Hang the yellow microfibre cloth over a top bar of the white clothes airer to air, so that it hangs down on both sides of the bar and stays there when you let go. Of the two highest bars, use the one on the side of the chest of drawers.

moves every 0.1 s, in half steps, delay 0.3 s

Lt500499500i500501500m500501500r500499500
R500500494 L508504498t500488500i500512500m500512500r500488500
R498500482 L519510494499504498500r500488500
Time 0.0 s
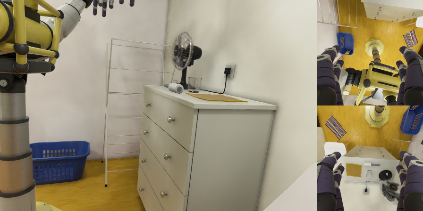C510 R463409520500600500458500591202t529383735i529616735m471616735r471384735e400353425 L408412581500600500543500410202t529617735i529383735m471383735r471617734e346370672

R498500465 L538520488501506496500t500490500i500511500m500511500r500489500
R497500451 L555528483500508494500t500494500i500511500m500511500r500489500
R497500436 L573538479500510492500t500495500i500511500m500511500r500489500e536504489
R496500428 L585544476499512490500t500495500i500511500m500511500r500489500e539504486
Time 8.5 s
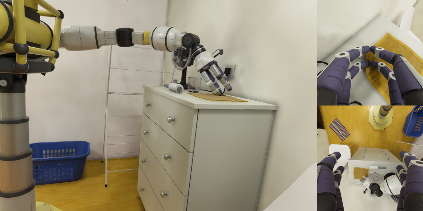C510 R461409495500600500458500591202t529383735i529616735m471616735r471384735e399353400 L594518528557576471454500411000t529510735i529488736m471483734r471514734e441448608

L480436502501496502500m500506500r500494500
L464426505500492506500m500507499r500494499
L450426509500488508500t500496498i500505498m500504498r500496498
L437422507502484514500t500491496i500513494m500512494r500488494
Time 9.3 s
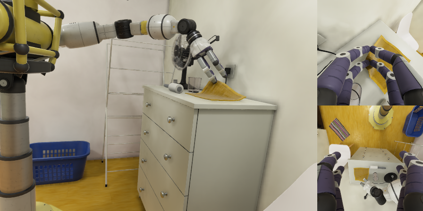C510 R462409495500600500458500591202t529383735i529616735m471616735r471384735e399353400 L585500530557578475461499408000t529510736i529488736m471486736r471511736e437431614

L428412510502478520500m500535482
L425412509502478520500i500536481
L428416510502478520500
L438428509502480518500
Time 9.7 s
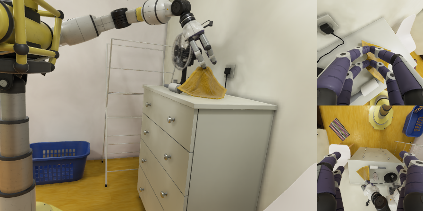C510 R462409495500600500458500591202t529383735i529616735m471616735r471384735e399354400 L567480533550585485479495402000t529508735i529490736m471487735r471509735e430414616

L450440507503484516500
L466458504502488512500
L478472503501492510500e493480477
L489490499
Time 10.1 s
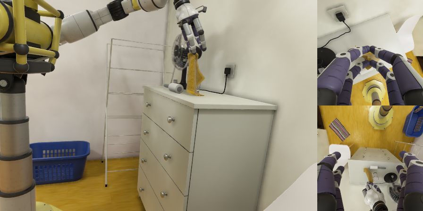C510 R461409495500600500458500591202t529383735i529616735m471616735r471384735e399353400 L552463535543590492495494400000t529508735i529490736m471488735r471509735e425402614

L497496499
hold
hold
hold
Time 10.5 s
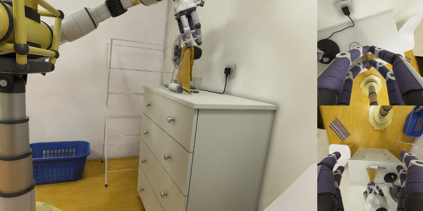C510 R462409495500600500458500591202t529383735i529616735m471616735r471384735e399353400 L547456536538593495502494400000t529508735i529490736m471488735r471509735e423398611

hold
hold
hold
hold
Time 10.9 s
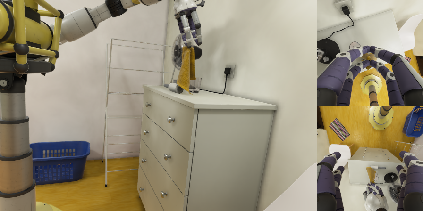C510 R462409495500600500458500591202t529383735i529616735m471616735r471384735e399353400 L547457536537593495502494400000t529508735i529490736m471488735r471509735e423398610

hold
hold
hold
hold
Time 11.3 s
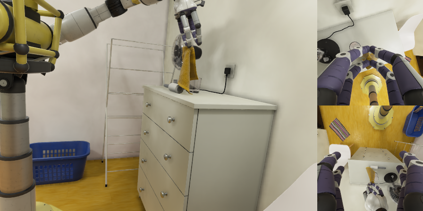C510 R462409495500600500458500591202t529383735i529616735m471616735r471384735e399353400 L547457536537593495502495400000t529508735i529490736m471488735r471509735e423398610

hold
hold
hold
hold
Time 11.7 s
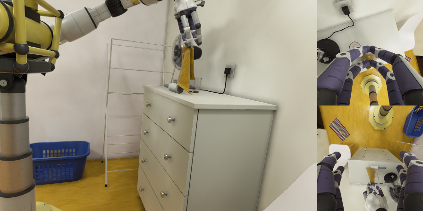C510 R462409495500600500458500591202t529383735i529616735m471616735r471384735e399353400 L547457536537593495502495400000t529508735i529490736m471488735r471509735e423398610

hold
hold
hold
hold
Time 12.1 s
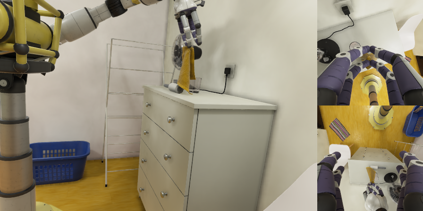C510 R462409495500600500458500591202t529383735i529616735m471616735r471384735e399353400 L547457536537593495502495400000t529508735i529490736m471488735r471509735e423398610

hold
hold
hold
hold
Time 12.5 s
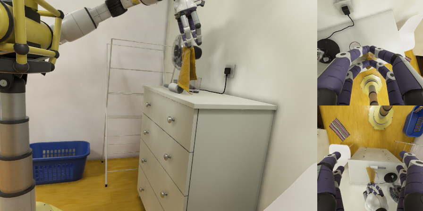C510 R462409495500600500458500591202t529383735i529616735m471616735r471384735e399353400 L547457536537593495502495400000t529508735i529490736m471488735r471509735e423398610

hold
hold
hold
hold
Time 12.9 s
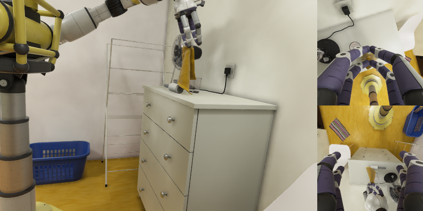C510 R462409495500600500458500591202t529383735i529616735m471616735r471384735e399353400 L547457536537593495502495400000t529508735i529490736m471488735r471509735e423398610

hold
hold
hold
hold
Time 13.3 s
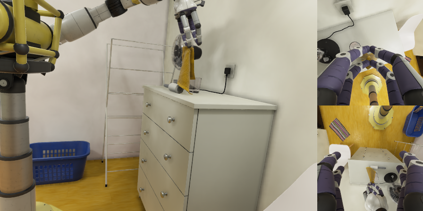C510 R462409495500600500458500591202t529383735i529616735m471616735r471384735e399353400 L547457536537593495502495400000t529508735i529490736m471488735r471509735e423398610

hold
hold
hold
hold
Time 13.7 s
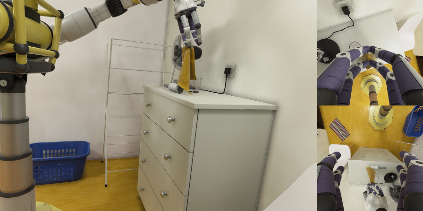C510 R462409495500600500458500591202t529383735i529616735m471616735r471384735e399353400 L547457536537593495502495400000t529508735i529490736m471488735r471509735e423398610

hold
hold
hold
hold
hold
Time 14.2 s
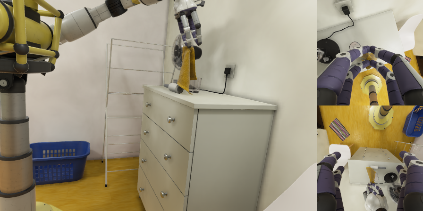C510 R462409495500600500458500591202t529383735i529616735m471616735r471384735e399353400 L547457536537593495502495400000t529508735i529490736m471488735r471509735e423398610

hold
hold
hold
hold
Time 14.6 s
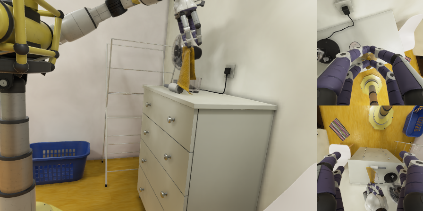C510 R462409495500600500458500591202t529383735i529616735m471616735r471384735e399353400 L547457536537593495502495400000t529508735i529490736m471488735r471509735e423398610

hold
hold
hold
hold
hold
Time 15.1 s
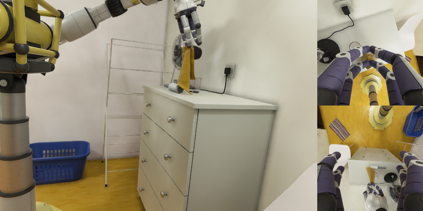C510 R462409495500600500458500591202t529383735i529616735m471616735r471384735e399353400 L547457536537593495502495400000t529508735i529490736m471488735r471509735e423398610

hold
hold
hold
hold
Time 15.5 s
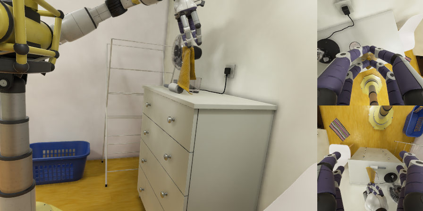C510 R462409495500600500458500591202t529383735i529616735m471616735r471384735e399353400 L547457536537593495502495400000t529508735i529490736m471488735r471509735e423398610

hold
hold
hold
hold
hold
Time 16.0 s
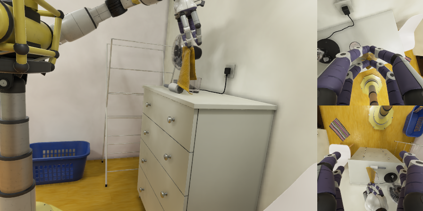C510 R462409495500600500458500591202t529383735i529616735m471616735r471384735e399353400 L547457536537593495502495400000t529508735i529490736m471488735r471509735e423398610

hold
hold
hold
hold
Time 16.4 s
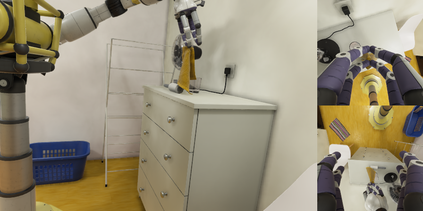C510 R462409495500600500458500591202t529383735i529616735m471616735r471384735e399353400 L547457536537593495502495400000t529508735i529490736m471488735r471509735e423398610

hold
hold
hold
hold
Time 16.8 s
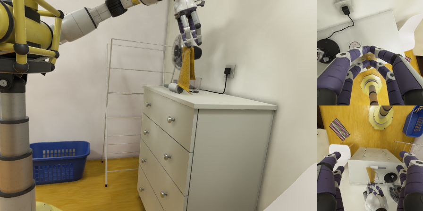C510 R462409495500600500458500591202t529383735i529616735m471616735r471384735e399353400 L547457536537593495502495400000t529508735i529490736m471488735r471509735e423398610

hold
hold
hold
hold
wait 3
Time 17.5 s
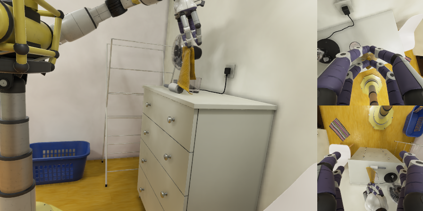C510 R462409495500600500458500591202t529383735i529616735m471616735r471384735e399353400 L547457536537593495502495400000t529508735i529490736m471488735r471509735e423398610

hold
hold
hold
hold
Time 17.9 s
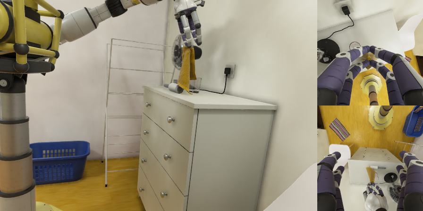C510 R462409495500600500458500591202t529383735i529616735m471616735r471384735e399353400 L547457536537593495502495400000t529508735i529490736m471488735r471509735e423398610

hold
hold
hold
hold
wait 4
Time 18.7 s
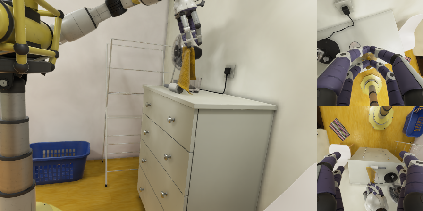C510 R462409495500600500458500591202t529383735i529616735m471616735r471384735e399353400 L547457536537593495502495400000t529508735i529490736m471488735r471509735e423398610

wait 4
L489490505
L476478512500498500500
L458462519501496502500
L445450526501496504500
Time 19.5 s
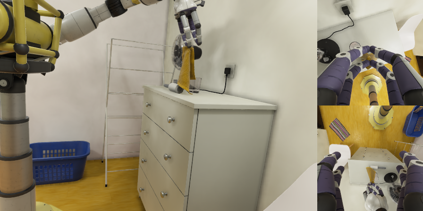C510 R462409495500600500458500591202t529383735i529616735m471616735r471384735e399353400 L547457536537593495502495400000t529508735i529490736m471488735r471509735e423398610

L434440537499494504500
L426434546500494506500
L423434555500494508500
L424438559500494508500
